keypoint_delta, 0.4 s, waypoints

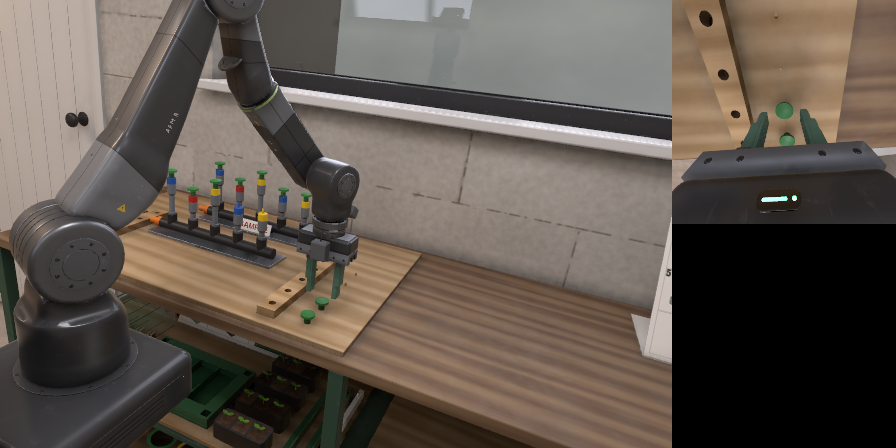R 17 448 855, -1 100 0, 91 0 -41, 45. Base. Camera 508, 3 34 94, 100 -10 0

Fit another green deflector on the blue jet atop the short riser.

R500526500501499500501499499
